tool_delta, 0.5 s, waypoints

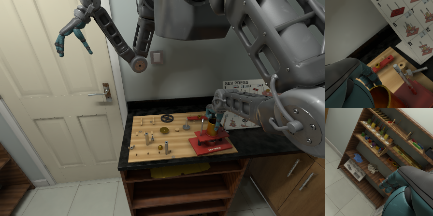R -385 124 695, 0 100 0, -94 0 -35, 96, tips 15 -12 123, 21 106 124, 4 106 125, -13 107 122. L 246 453 599, 0 100 1, 1 1 -100, 63, tips 15 -8 125, 23 -86 126, 6 -86 126, -10 -40 66. Base. Camera 1465, -1 51 86, 100 2 0

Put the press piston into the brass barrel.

R500500500 L494492442500500500488t500492500i500508500m500509500r500500500
